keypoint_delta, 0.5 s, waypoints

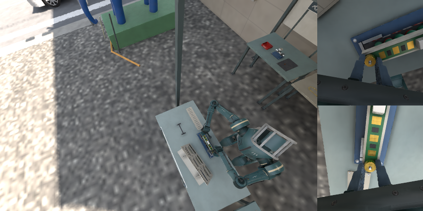R 350 1647 396, 0 100 0, -74 0 -67, 24. L 437 1647 181, 0 100 0, 22 0 97, 23. Base. Camera 1743, -11 89 44, 99 12 0

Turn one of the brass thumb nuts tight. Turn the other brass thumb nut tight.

R499500500500500482501500519 L500500501510500483489500513 B500500500
